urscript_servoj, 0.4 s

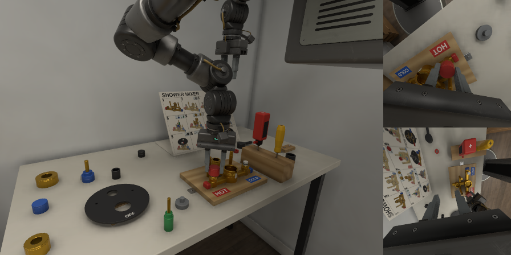R joints 109 -5 -109 84 -72 21 74, 513 24 359, 0 0 -100, -96 -27 0, 37. L joints 72 21 -117 115 -65 -29 146, 350 158 81, 0 0 -100, 58 82 0, 34. Torso joints 916. Base. Camera -144 478 386, 87 -41 -29, -42 -91 4
servoj([1.9095, -0.0947, -1.8955, 1.4601, -1.2529, 0.3728, 1.2906]) # right
rq_move(169) # right
servoj([1.2628, 0.3593, -2.0474, 1.9988, -1.1383, -0.4988, 2.5552]) # left
rq_move(176) # left
set_torso([0.916])
set_base([0.000, 0.000, 0.0000])

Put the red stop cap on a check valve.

servoj([1.2540, 0.3561, -2.0656, 1.9740, -1.1087, -0.5042, 2.3370]) # left
rq_move(188) # left
set_base([0.000, 0.000, 0.0004])
